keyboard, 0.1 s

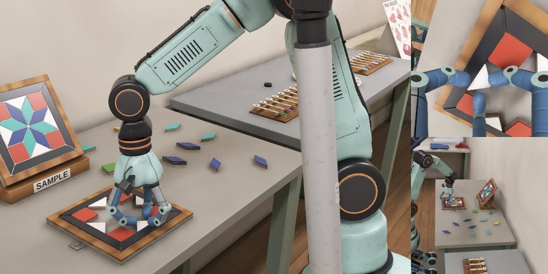R -93 573 870, 11 99 -8, -80 14 59, 27, tips 0 -22 132, 19 10 132, -19 11 133. Base. Camera 597, 2 40 91, 100 -5 0

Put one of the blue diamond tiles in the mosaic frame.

> d4 r6 w5 j1 z12
